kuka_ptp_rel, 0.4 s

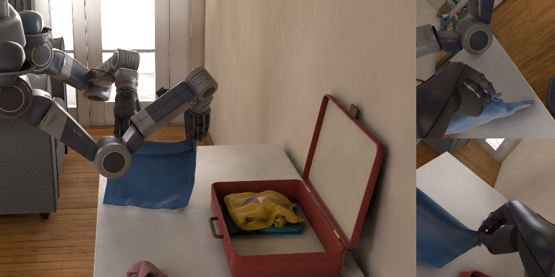R joints -10 55 -3 67 43 -105 -58, 540 12 197, 0 5 -100, 3 100 5, 0, tips 17 46 122, 22 58 126, 4 53 124, -12 49 121, -27 51 110. L joints 40 60 -72 116 83 -80 -22, 344 16 197, 0 -6 -100, 0 100 -6, 0, tips 14 -46 121, 27 -54 125, 4 -58 126, -12 -51 122, -27 -52 109. Torso joints 550. Base. Camera 349 -1740 858, 13 93 -35, 99 -13 2

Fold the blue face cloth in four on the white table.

R: PTP_REL {A1 -3.46, A2 6.27, A3 0.44, A4 -4.46, A5 1.17, A6 1.00, A7 3.16}
L: PTP_REL {A1 5.30, A2 2.81, A3 7.36, A4 0.76, A5 9.32, A6 -4.77, A7 -2.65}
L: SET_ring({ring_x -0.2, ring_y 1.2, ring_z -0.4})
